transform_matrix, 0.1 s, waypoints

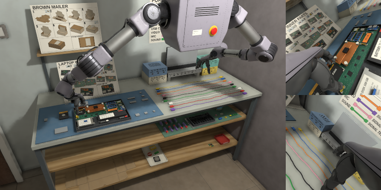R 320 -370 173, 0 0 -100, 97 25 0, 96, tips 15 -12 123, 26 105 124, 5 106 125, -16 106 122, -40 102 103. L 282 589 71, -5 -3 -100, -88 48 3, 66, tips 15 -6 125, 24 -87 125, 5 -88 125, -11 -40 66, -27 -37 60. Base. Camera -858 607 814, 80 -32 -52, -37 -93 0
right matrix: -0.246 0.969 0.002 0.320 0.969 0.246 0.002 -0.370 0.001 0.003 -1.000 0.173; gripper: 0.096; thumb: 0.015 -0.012 0.123; index: 0.026 0.105 0.124; middle: 0.005 0.106 0.125; ring: -0.016 0.106 0.122; little: -0.040 0.102 0.103
left matrix: -0.480 -0.876 -0.049 0.282 -0.876 0.482 -0.032 0.589 0.052 0.028 -0.998 0.071; gripper: 0.066; thumb: 0.015 -0.006 0.125; index: 0.024 -0.087 0.125; middle: 0.005 -0.088 0.125; ring: -0.011 -0.040 0.066; little: -0.027 -0.037 0.060
base: 0.000 0.000 0.000

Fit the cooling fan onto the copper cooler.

right matrix: -0.246 0.969 0.004 0.319 0.969 0.246 0.004 -0.370 0.003 0.004 -1.000 0.173
left matrix: -0.329 -0.943 -0.044 0.282 -0.943 0.331 -0.040 0.597 0.052 0.029 -0.998 0.071; index: 0.024 -0.088 0.125; middle: 0.005 -0.089 0.125; ring: -0.012 -0.040 0.066
